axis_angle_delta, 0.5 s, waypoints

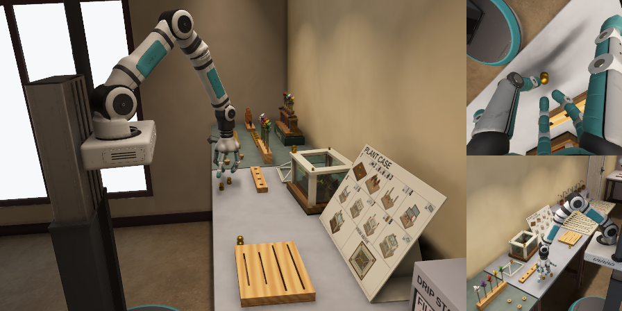R 453 283 890, 0 0 -100, 98 -18 0, 28, tips 0 -22 147, 111 -36 131, 13 18 146, -13 18 146, -113 -37 129. Base. Camera 268 -1170 1430, 14 94 -31, 99 -16 -5

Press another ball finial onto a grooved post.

position: 0.0 0.1 -4.8; gripper: 2.8; thumb: 0.0 0.1 -0.1; index: 0.2 -0.1 -0.2; middle: 0.0 0.0 0.0; ring: 0.1 -0.1 0.0; little: 0.0 0.0 0.0
base: 0.0 0.0 0.0
